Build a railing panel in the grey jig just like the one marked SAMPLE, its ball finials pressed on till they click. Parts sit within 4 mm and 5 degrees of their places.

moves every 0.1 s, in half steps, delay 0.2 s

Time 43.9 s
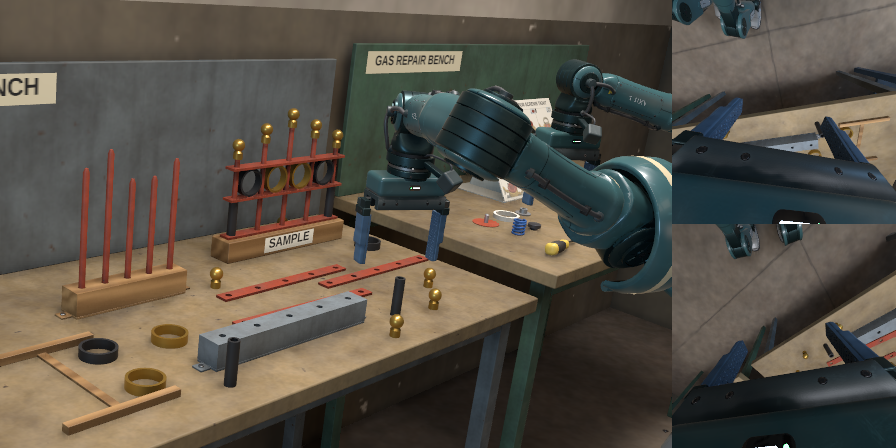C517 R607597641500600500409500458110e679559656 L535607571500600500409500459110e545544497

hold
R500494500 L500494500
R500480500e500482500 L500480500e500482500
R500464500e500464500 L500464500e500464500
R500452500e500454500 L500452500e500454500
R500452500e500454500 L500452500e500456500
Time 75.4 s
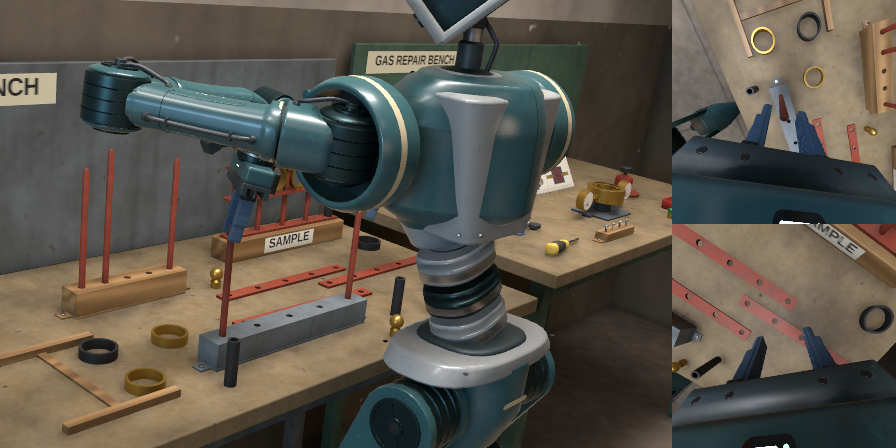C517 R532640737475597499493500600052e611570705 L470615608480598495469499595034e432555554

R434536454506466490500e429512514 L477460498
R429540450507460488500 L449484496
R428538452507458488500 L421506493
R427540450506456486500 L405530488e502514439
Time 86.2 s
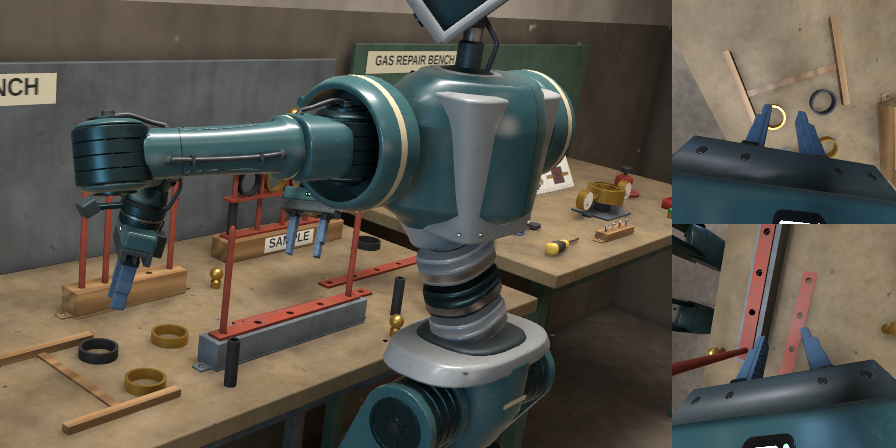C517 R503646678493585447405509528046e580581707 L431638577480598495469498595034e442565508

R583516562483484506500
R594518548481484507500
R602520533480484505500e556500497
R606518518478482506500
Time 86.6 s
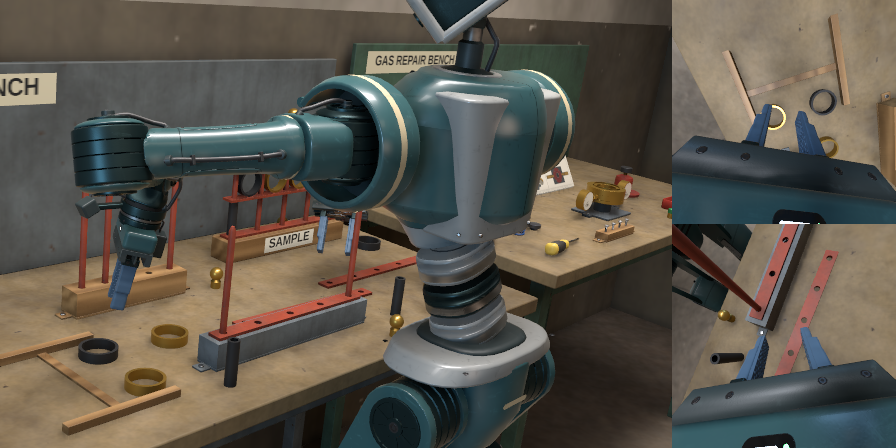C517 R521649691495576435402507516046e591583706 L431638577480598495469498595034e442565508

R606518504475480508500
R595514494475480508500
R579510489477482509500
R548506490485488505500
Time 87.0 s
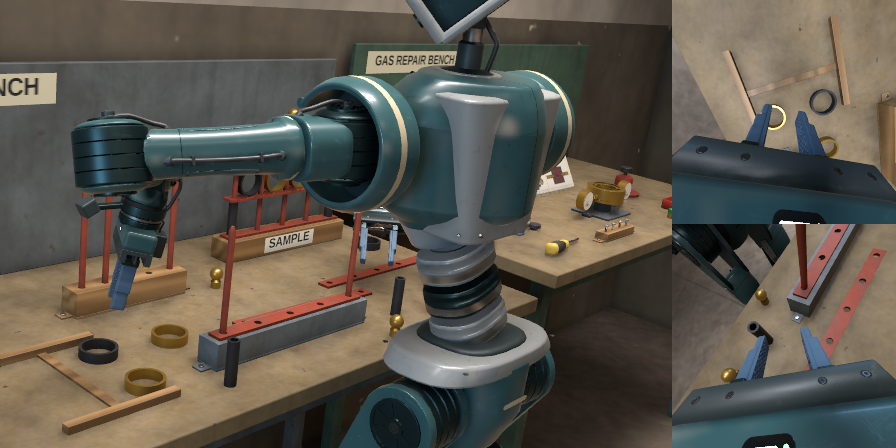C517 R543652692501563423400503501046e602583705 L431638577480598495469499595034e442565508

R520502495494494501500
R504502498
R502502499500498500500
hold
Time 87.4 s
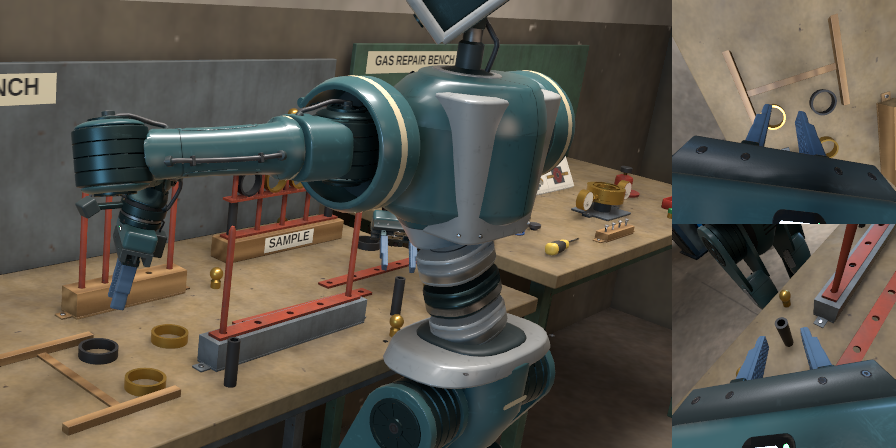C517 R549653691504558419400500496046e605584704 L431638577480598495469499595034e442565508

R500500500
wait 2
R500512482
R503524465
R506528457
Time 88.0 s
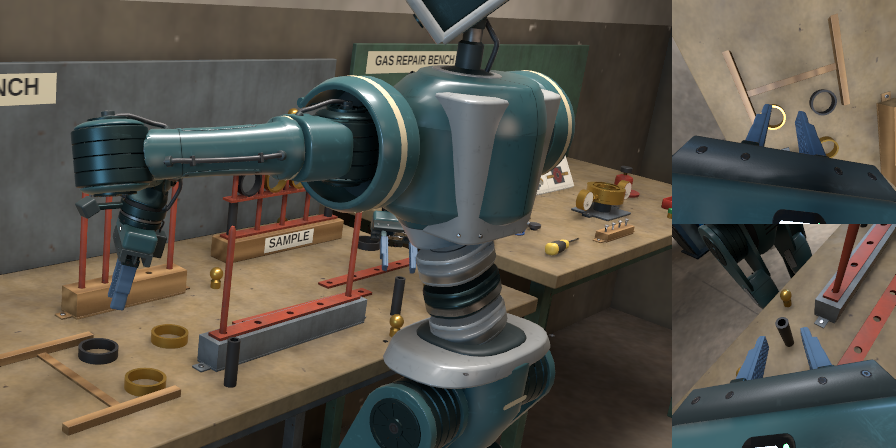C517 R550654691504558419400500495046e605584704 L431638577480598495469499595034e442565508

R503526461
R502522468
R501518475
hold
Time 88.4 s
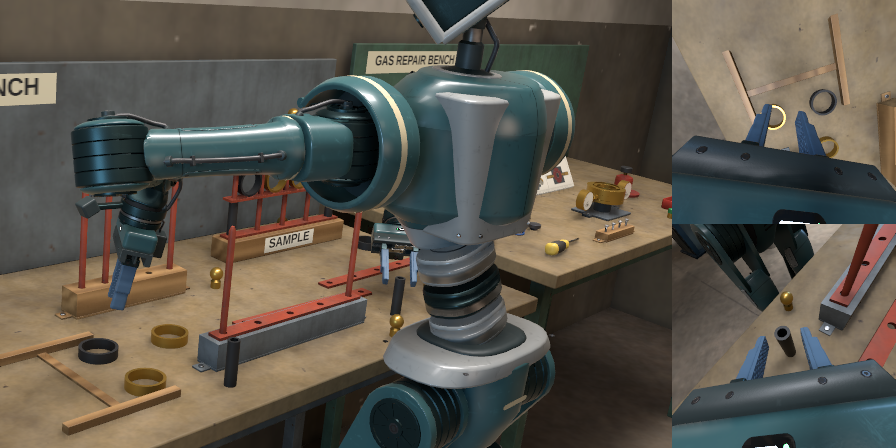C517 R550659682504558419400500495046e606586703 L431638577480598495469499595034e442565508

R500502496
hold
hold
R500500500499502498460
R500500500499502498460
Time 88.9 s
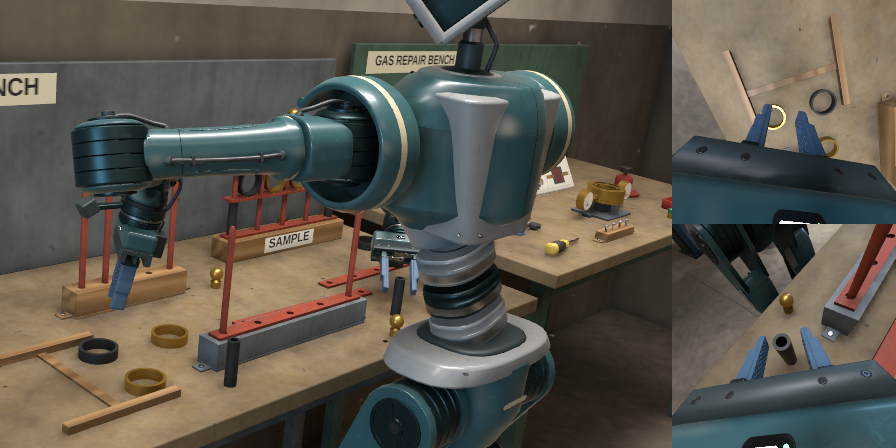C517 R550661679504558419400500495046e606587703 L431638577480598495469499595034e442565508

R500500500500500500460
R500500500500500500463
hold
R500502500500500500500
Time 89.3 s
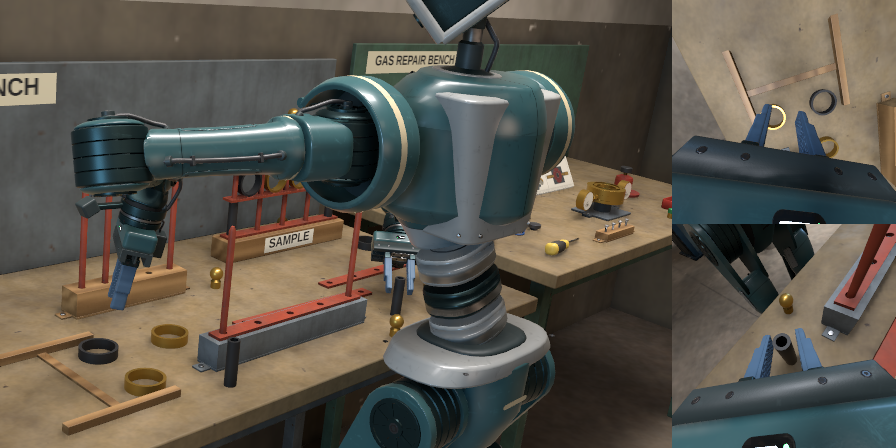C517 R550661679504558418400501496023e606587703 L431638577480598495469499595034e442565508

hold
hold
R500470500
R497434499
R490406498e525454506
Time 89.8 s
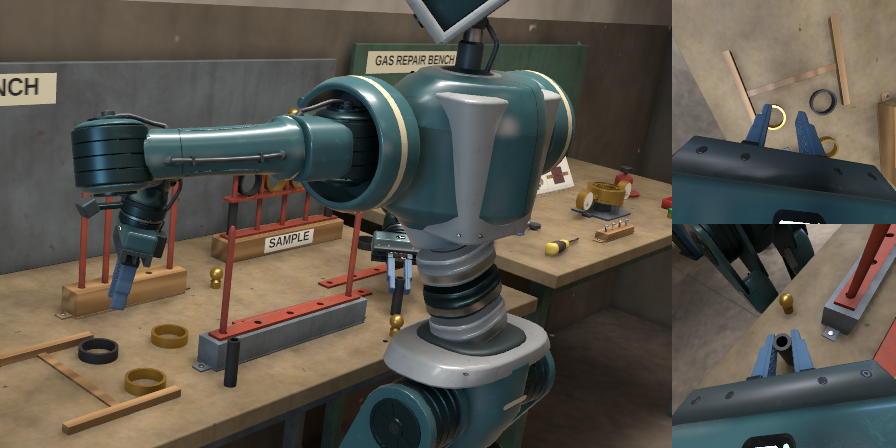C517 R550661679504557418400501496020e607586703 L431638577480598495469499595034e442565508

R484392494
R478388491
R474388488
R473390486
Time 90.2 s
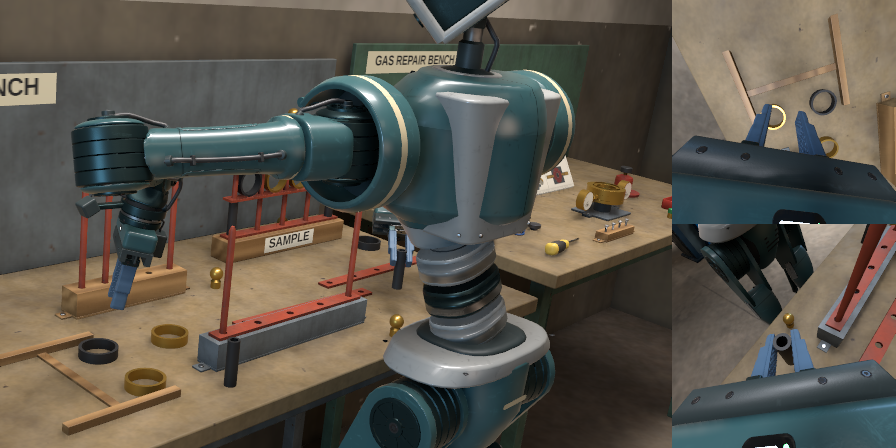C517 R548640679504558419400501496020e612577704 L431638577480598495469499595034e442565508

R471392485
R466394481
R462396476e478474510
R455402471
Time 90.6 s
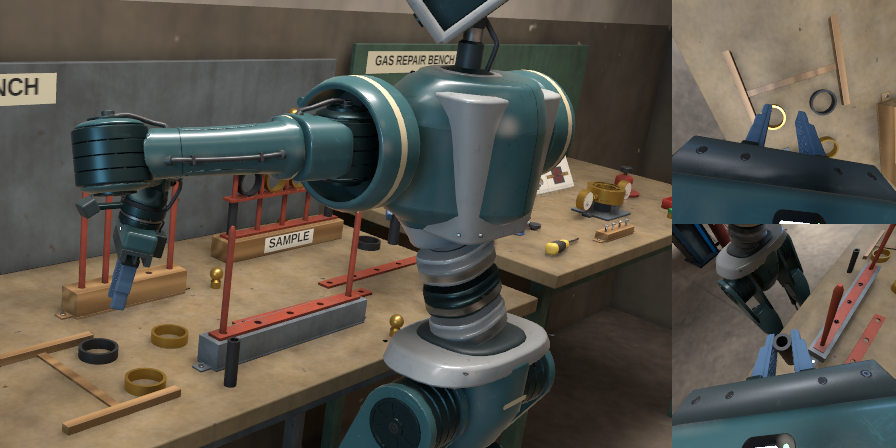C517 R541617676504558419400501496020e611572705 L431638577480598495469499595034e442565508

R448412465
R443438459
R441464455
R445494455
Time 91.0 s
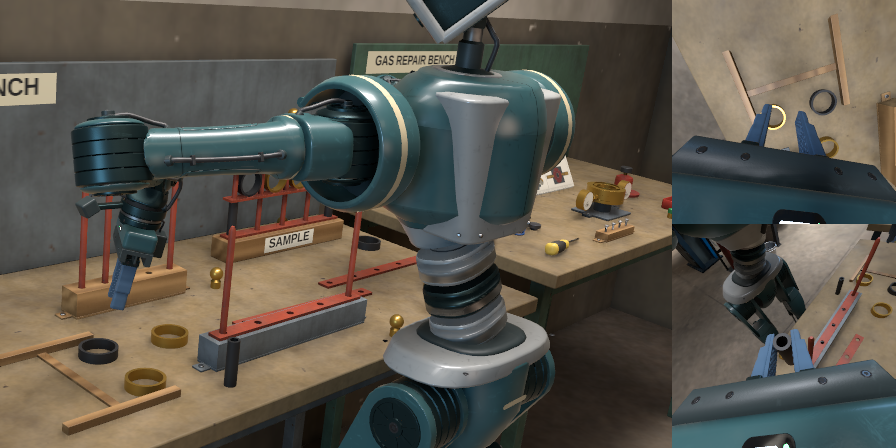C517 R531597669504558419400501496020e602568708 L431638577480598495469499595034e442565508

R453512463
R472516478
R489508490
hold
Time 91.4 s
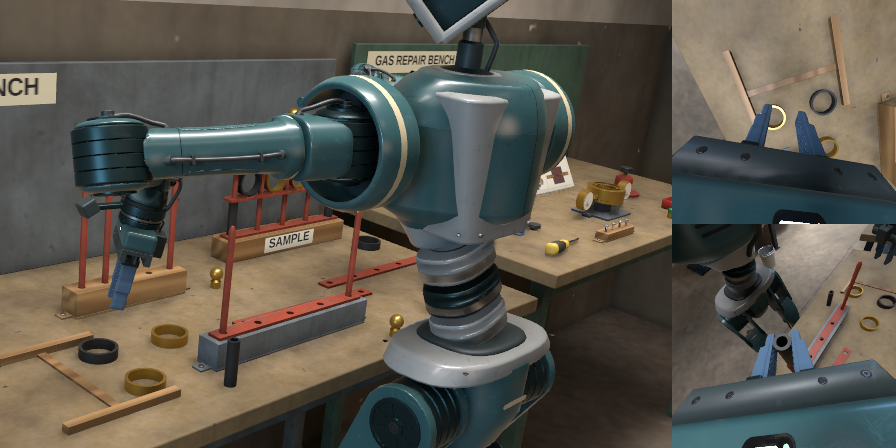C517 R520596661504557418400501496020e592570709 L431638577480598495469499595034e442565508

R500500500
hold
hold
hold
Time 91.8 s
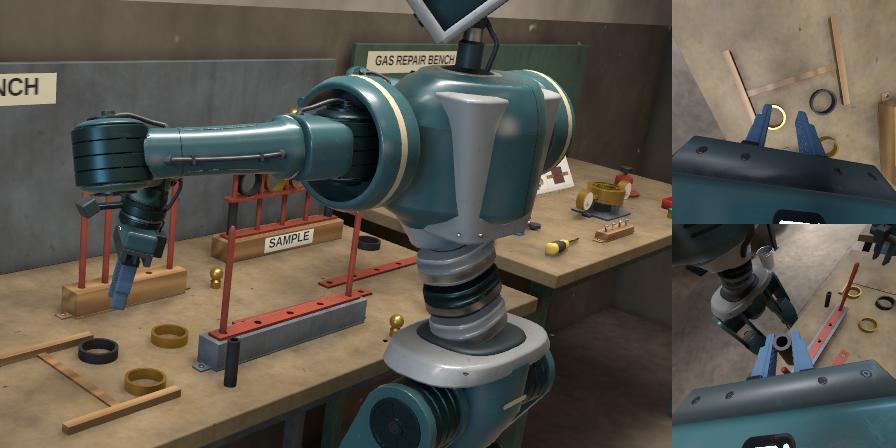C517 R519596660503557418400500496020e592571709 L431638577480598495469499595034e442565508

R516500510
R529504519498500501500
R526514517
R512522507
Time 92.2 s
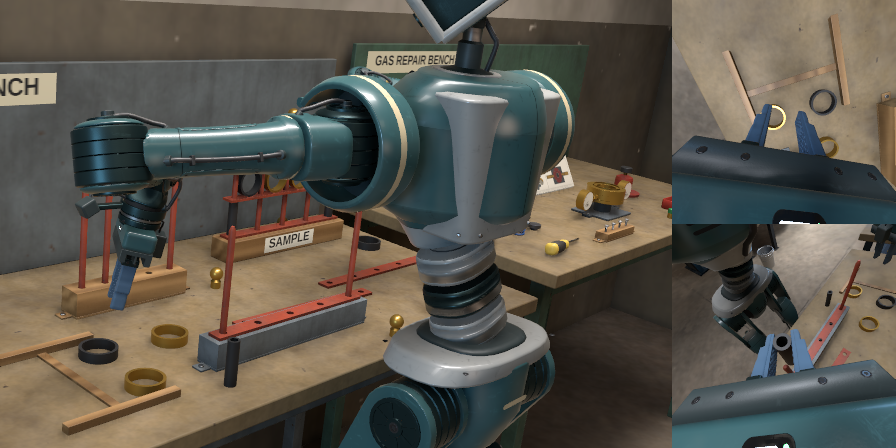C517 R522597662503557418400500496020e595571709 L431638577480598495469499595034e442565508

R504526503e506502499
R501530502e502504499
R500538500e502508499
R500550500
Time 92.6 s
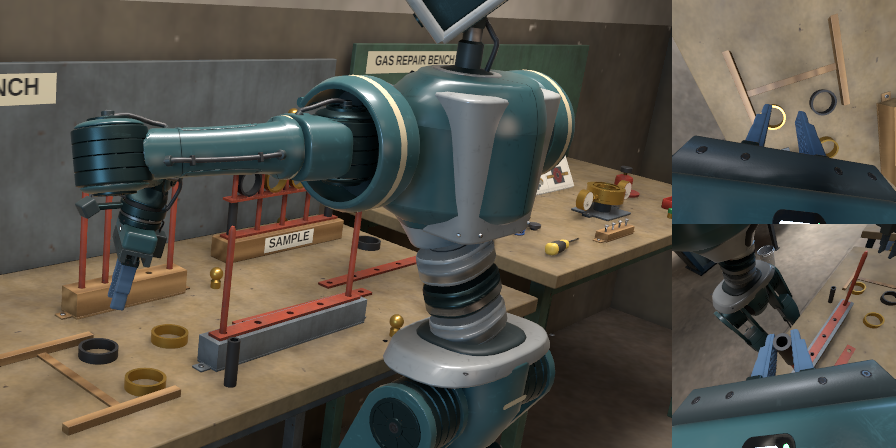C517 R524602663503557418400500496020e597571708 L431638577480598495469499595034e442565508

R498564501
R500574500
R500582500
R500586500
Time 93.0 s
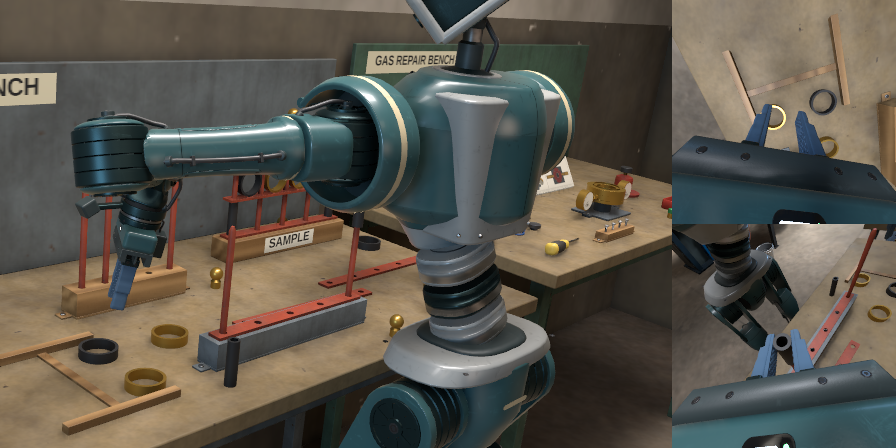C517 R524616663503557418400500496020e597576708 L431638577480598495469499595034e442565508

R500588500
R500588500
R500580500e486524494
R500568500
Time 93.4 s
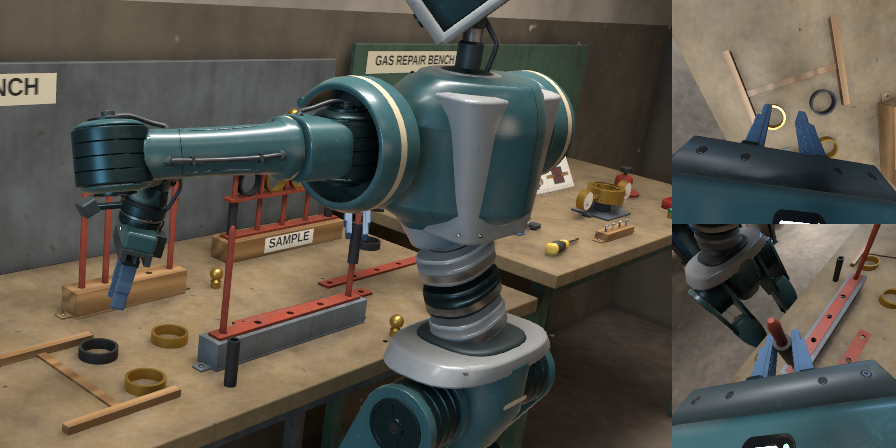C517 R524635663504557418400500496020e595584706 L431638577480598495469499595034e442565508

R500550500
R500534500
R500516500
hold
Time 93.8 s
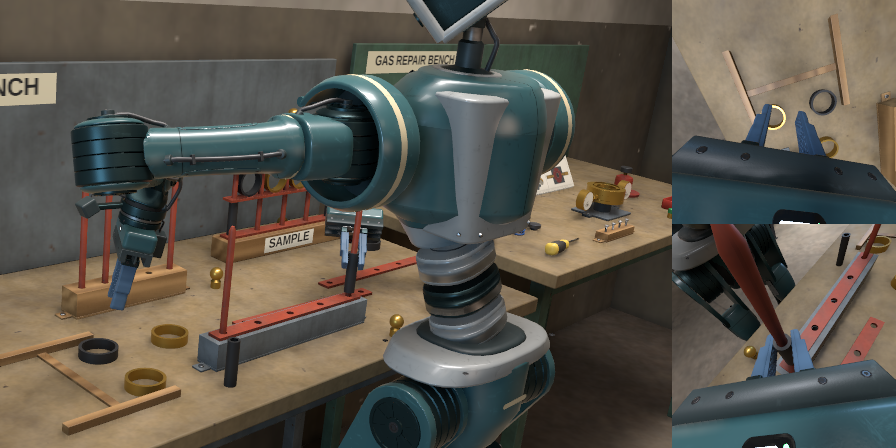C517 R524646663503557418400500496020e592588705 L431638577480598495469499595034e442565508

R500500500
hold
R500500500500500500524
hold
hold
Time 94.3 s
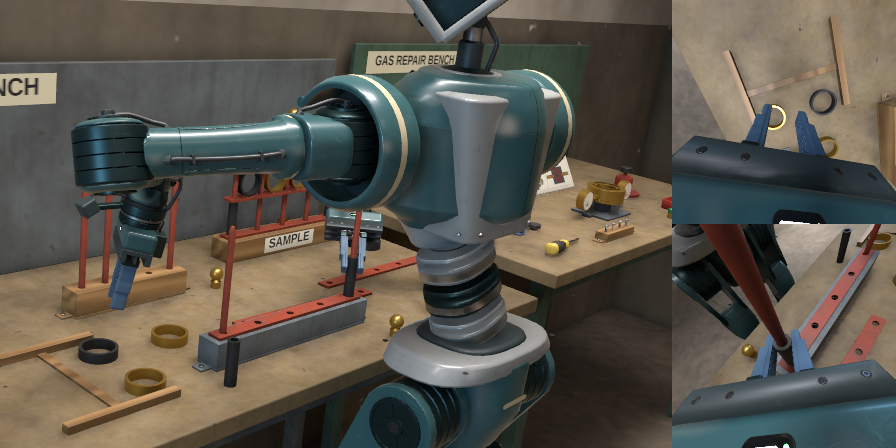C517 R524647663503557418400500496022e592588705 L431638577480598495469499595034e442565508

hold
hold
hold
hold
